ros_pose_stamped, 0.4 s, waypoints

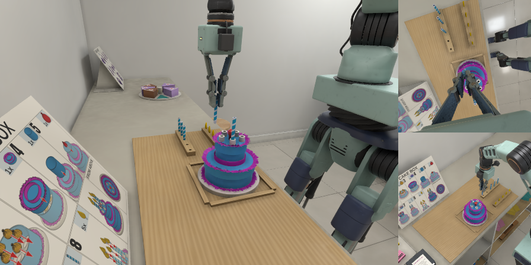R 475 -52 215, 1 0 -100, -100 1 -1, 7. Base. Camera 708 508 383, -29 -87 -40, -95 31 2
pose: {position: {x: 0.4746, y: -0.0520, z: 0.2147}, orientation: {x: -0.704, y: 0.710, z: -0.002, w: 0.002}}
gripper: {position: 0.0073}
base: {forward: 0.0000, left: 0.0000, turn_left: 0.000}

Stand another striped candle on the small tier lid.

pose: {position: {x: 0.4429, y: 0.0285, z: 0.2384}, orientation: {x: -0.706, y: 0.708, z: -0.002, w: 0.002}}
gripper: {position: 0.0063}
base: {forward: -0.0005, left: 0.0002, turn_left: 0.000}
